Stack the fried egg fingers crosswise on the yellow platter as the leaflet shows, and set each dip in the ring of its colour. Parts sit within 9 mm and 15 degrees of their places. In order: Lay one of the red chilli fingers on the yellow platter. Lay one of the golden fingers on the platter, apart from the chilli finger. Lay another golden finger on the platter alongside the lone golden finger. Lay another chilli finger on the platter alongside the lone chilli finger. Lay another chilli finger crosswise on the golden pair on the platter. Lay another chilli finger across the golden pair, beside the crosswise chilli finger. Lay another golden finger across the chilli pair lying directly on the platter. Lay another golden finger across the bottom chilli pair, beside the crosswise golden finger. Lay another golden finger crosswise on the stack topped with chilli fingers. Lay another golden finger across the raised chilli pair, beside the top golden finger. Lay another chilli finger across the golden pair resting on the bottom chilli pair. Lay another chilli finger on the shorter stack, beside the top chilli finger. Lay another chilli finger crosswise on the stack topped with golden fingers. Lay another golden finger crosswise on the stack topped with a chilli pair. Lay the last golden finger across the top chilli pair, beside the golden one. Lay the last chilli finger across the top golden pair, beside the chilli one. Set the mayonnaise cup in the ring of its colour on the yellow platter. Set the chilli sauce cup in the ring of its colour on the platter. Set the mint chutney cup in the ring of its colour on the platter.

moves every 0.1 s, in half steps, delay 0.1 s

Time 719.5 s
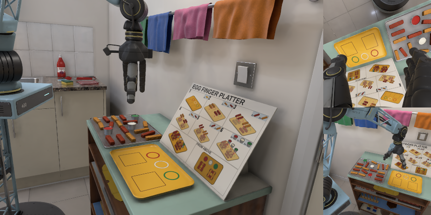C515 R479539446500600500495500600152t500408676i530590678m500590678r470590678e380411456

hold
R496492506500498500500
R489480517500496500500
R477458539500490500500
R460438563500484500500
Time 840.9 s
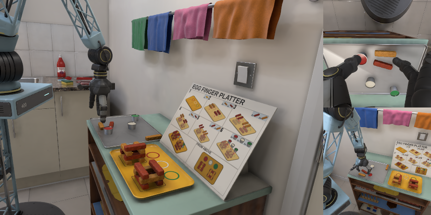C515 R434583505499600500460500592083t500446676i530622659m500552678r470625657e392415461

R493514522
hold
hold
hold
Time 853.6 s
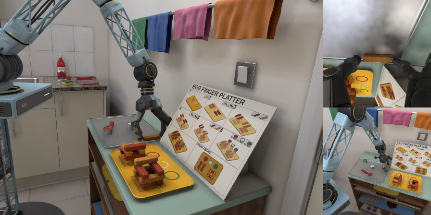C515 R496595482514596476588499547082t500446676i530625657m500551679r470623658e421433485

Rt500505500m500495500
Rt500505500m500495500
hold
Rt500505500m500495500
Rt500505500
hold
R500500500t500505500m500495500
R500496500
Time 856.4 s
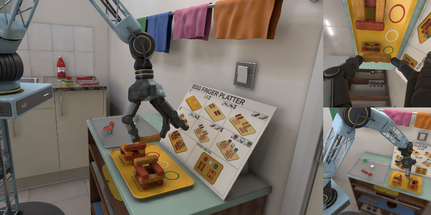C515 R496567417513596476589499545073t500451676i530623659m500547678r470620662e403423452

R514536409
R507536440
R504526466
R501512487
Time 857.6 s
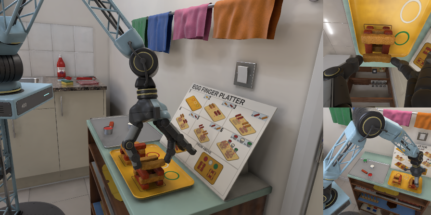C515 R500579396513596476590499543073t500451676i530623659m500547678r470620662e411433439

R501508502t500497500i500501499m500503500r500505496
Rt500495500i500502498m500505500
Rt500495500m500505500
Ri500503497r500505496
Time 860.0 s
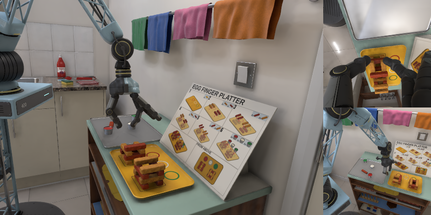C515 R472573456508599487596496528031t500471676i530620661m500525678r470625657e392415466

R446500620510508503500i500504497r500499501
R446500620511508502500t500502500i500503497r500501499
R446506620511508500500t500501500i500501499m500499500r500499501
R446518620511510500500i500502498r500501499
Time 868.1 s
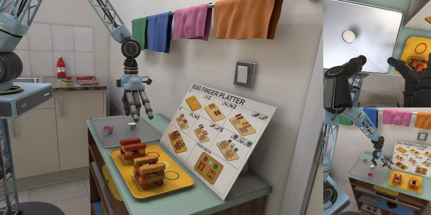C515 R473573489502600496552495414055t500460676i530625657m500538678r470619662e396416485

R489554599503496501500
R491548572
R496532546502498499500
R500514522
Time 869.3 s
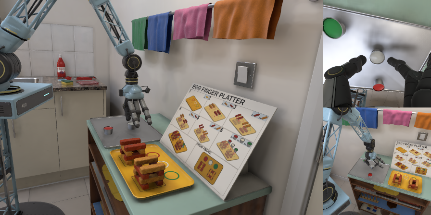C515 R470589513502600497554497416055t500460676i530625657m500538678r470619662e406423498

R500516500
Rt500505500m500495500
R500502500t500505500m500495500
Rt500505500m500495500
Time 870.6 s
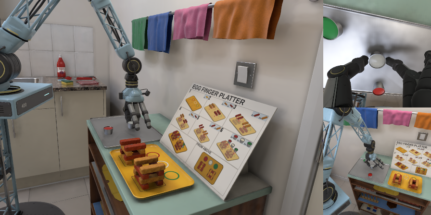C515 R470591512502600497554497416041t500467676i530618662m500531678r470620661e408425498

R508462477
R521472453
R530486428500498500500
R542498402
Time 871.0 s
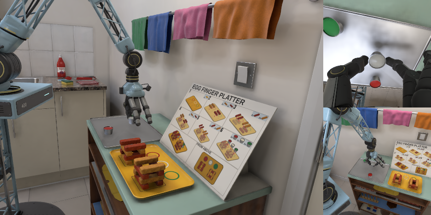C515 R472585510502600497554497416041t500467676i530617663m500531678r470617664e404421495

R548500385500498500500i500499501r500499501
R553500377500498500500e527516432
R552500375e527518432
R552500375498498501500e528520433
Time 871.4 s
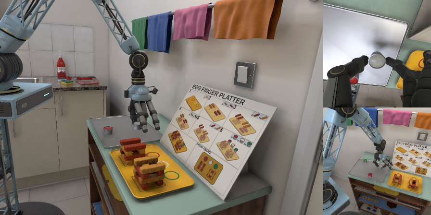C515 R482584486502600498556497417041t500467676i530616664m500531678r470616664e409424483

R551498377e527520438
R553498377499498498500e526524439
R553500377499496498500e526526439
R553500377
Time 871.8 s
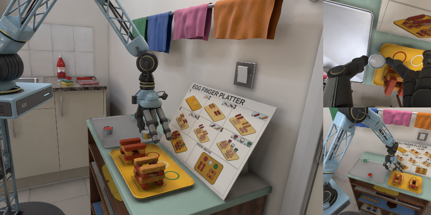C515 R493584461501600497557497418041t500467676i530616664m500531678r470616664e415428470

R552500379
R545504390499498498500
R540506405
R527512432
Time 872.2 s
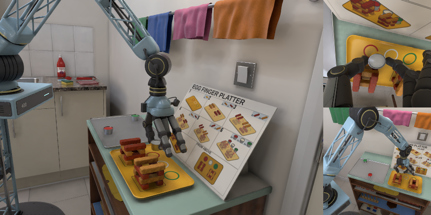C515 R502584440501600497558497419041t500467676i530616664m500531678r470616664e420435457

R518516457
R508512482
hold
hold
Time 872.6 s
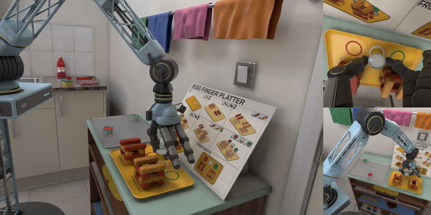C515 R508587427502600498559497419041t500467676i530616664m500531678r470616664e424440451

hold
hold
R501508502
R501518502
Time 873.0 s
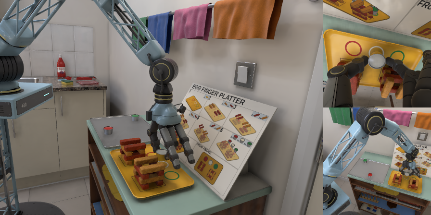C515 R508587427502600497559496419041t500467676i530616664m500531678r470616664e424439452

R501526502
R501524502t500501500m500498499
R500516500m500499500
R500508500t500499500m500501500
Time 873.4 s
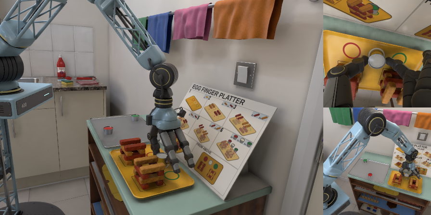C515 R508591427502600497559496419041t500467676i530616664m500531678r470616664e426442451

hold
Rt500499500m500501500
Rt500498500m500501500
R500500500t500497500m500503500
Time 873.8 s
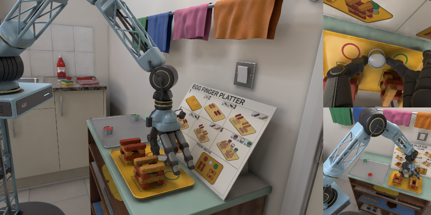C515 R508593427502600497559496419043t500466676i530616664m500532678r470616664e426442451

Rt500496500m500504500
Ri500503498m500504500r500503498
R500498500i500506495r500506495
R500488500i500507495r500506494
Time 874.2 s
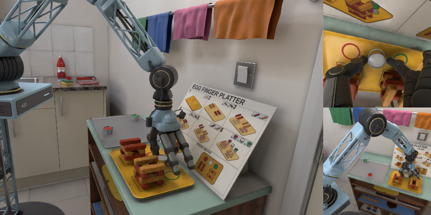C515 R508593427502600497559496419050t500462676i530616664m500536678r470616664e426442451

R498474501t500498500i500505495m500501500r500505496
R496456506i500504497m500502500
R491446516500498500500
R483454539500496500500m500501500r500505496
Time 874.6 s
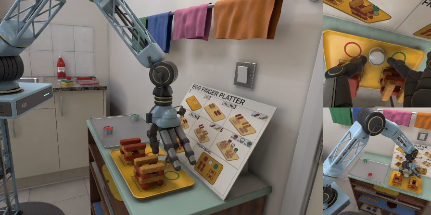C515 R508589427502600497559496419052t500461676i530622659m500537678r470619662e424440452

R468474562498494501500
R451490590498494501500
R438496606497494499500e461458549
R427498610497492499500i500501499e456458551
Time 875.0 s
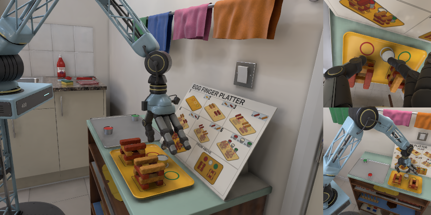C515 R503582436503600496561495421055t500460676i530624658m500538678r470624658e417432459

R422500608497490499500
R416500605500490500500
R409500604500492500500
R405500597498492501500
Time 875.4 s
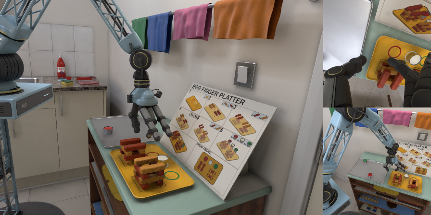C515 R486581461505600495566493425055t500460676i530623658m500538678r470625657e408423470

R401500592497492499500
R398500586497490499500
R395500579500492500500
R401504571500492500500
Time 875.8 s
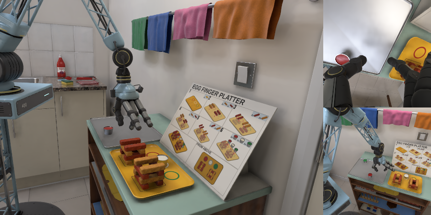C515 R466581479507600493570490429055t500460676i530623658m500538678r470625657e396416481

R413508557500494500500
R435514538500494500500
R459516522
R483512511
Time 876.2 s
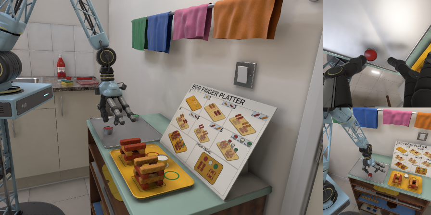C515 R448583491508599493573489433055t500460676i530623658m500538678r470625657e387412488

hold
R500500500
hold
R500502500
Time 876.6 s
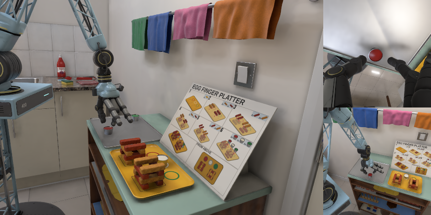C515 R446584493508599493574490433055t500460676i530623658m500538678r470625657e387412489

R500512500
R498524501
R498534501
R500534500t500501500m500498500
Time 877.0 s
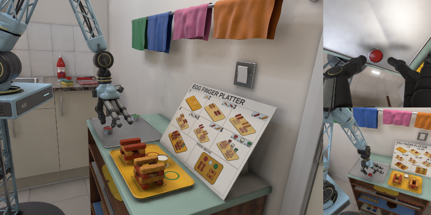C515 R445586493508599493574490433055t500460676i530623658m500538678r470625657e390413489

R502526499t500505500m500495500
R502516499m500495500
Rm500495500
Rt500505500m500495500
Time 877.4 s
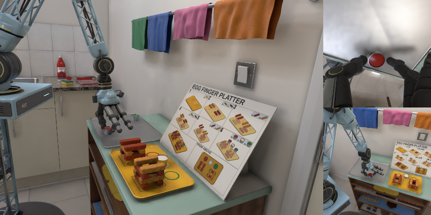C515 R446592493508599493574490433050t500462676i530623658m500535678r470625657e395416492

Rt500505500m500495500
Rt500501500m500495500
Rt500501500i500500499m500497499r500498502
Ri500499501r500496503
Ri500498502r500496504
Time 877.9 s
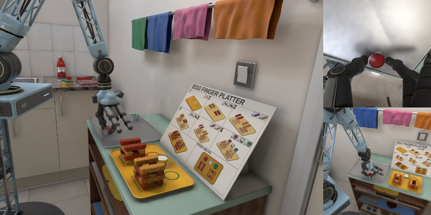C515 R445592493508599493574490433042t500466676i530623659m500531679r470625657e395416492

R500496500r500496503
R500490500i500499500r500495504
R499482498
R499474498
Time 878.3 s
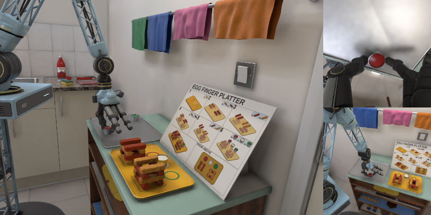C515 R446592493508599493574490433042t500465676i530621661m500531678r470620661e395416491

R507464497i500497503r500498502
R519460493
R542472482
R568488470i500501499r500502498
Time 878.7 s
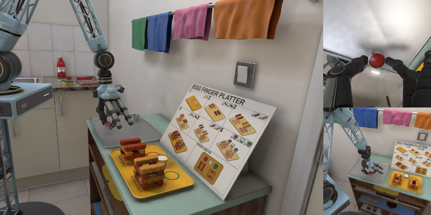C515 R447585492508599493574490433042t500465676i530618663m500531678r470617664e389413489

R590498455498502501500e548520469
R602498443e557526463
R604498430500502500500r500499501e557528459
R602500424
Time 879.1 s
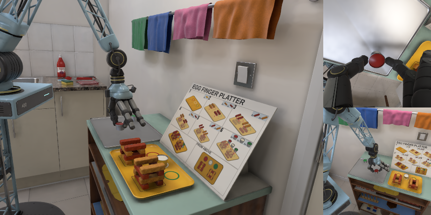C515 R464583484507599493573490433042t500465676i530616664m500531678r470618663e397416483

R594500416
R588500412499502498500r500500499
R582500406
R574500403499502498500r500501499
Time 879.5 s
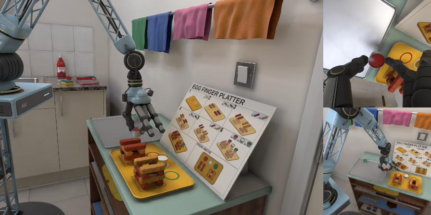C515 R483583468507600493573490432042t500465676i530616664m500531678r470616664e407423474

R562502405r500499501
R549506415
R532514438
R519516460
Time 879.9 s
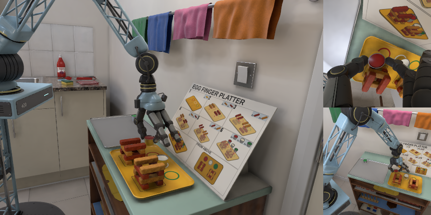C515 R497584449507600493572490431042t500465676i530616664m500531678r470616664e415429464

R509510484499502498500
R502504495
hold
hold
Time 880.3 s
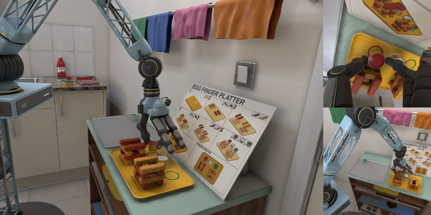C515 R499586444507600493572490431042t500465676i530616664m500531678r470615665e417431461

R501508502
R501518502
R501526502
R501524502i500503498m500499500
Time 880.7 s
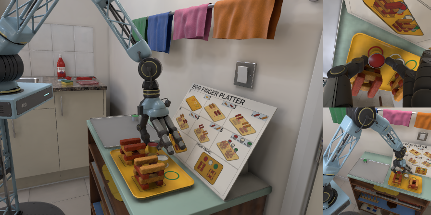C515 R499588444507599493572490431042t500465676i530616664m500531678r470615665e418432461

R500516500t500501500i500501499
R500508500t500499500i500499500m500501500
Ri500499501
Rt500498500i500498502m500501500
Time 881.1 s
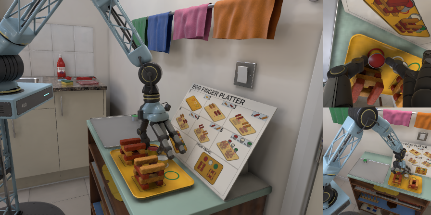C515 R500592444507599493572490431043t500465676i530617664m500531678r470615665e420434461

Ri500497502m500501500
Rt500496500i500499500m500503500
Ri500501499m500504500
R500498500i500505497r500503497
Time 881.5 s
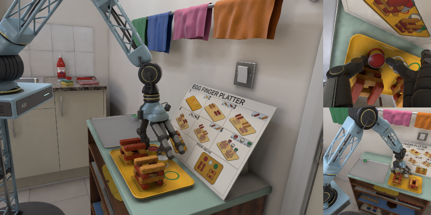C515 R500592444507599493572490431047t500463676i530613666m500533678r470615665e420434461

R500488500i500507495r500506495
R500474500i500507494m500501500r500508494
R498458505t500499500m500502500
R496452517500502500500i500504496r500504497
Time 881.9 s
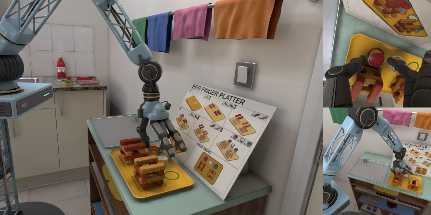C515 R500589444507599493572490431052t500461676i530620661m500536678r470621660e419433461

R488462541500506500500i500505496e474476521
R481480567501510502500
R475494596501512502500
R470500617501516504500
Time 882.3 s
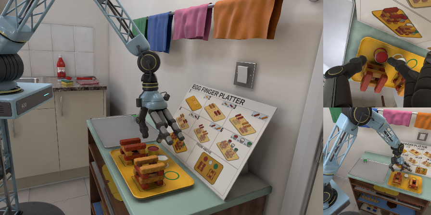C515 R497582451507599493569490428054t500460676i530623658m500538678r470624657e414428465

R465500627503516503500
R465500627503518501500
R464500628503518501500
R465500631503518503500
